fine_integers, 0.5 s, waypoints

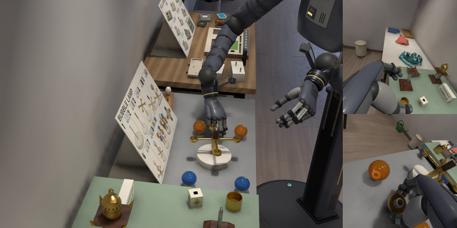R 453 -54 828, 0 0 -100, 5 100 0, 40, tips 15 19 124, 24 74 125, 6 74 125, -10 40 62, -21 40 56. L 476 342 1151, 75 -21 -63, -30 -95 -4, 64, tips 15 -7 125, 24 -86 125, 6 -86 125, -10 -40 66, -21 -39 60. Camera 1175 1264 1864, -31 -78 -54, -93 36 2
45267,-5383,82778,-771,-31397,-30,4044,1534,1881,12416,2375,7424,12505,638,7425,12511,-975,4009,6223,-2128,3964,5620,47563,34194,115059,27195,-4443,13075,6410,1511,-709,12452,2379,-8598,12543,608,-8641,12534,-984,-3971,6555,-2144,-3938,5955

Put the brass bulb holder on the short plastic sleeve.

45272,-5393,83981,-775,-31395,-33,2544,1720,4027,11931,2246,6254,12308,628,6242,12215,-966,4116,5656,-2100,4067,5213,47567,34174,115066,27167,-4509,13065,6399,1521,-688,12450,2380,-8617,12546,629,-8608,12534,-994,-3983,6644,-2151,-3957,5968
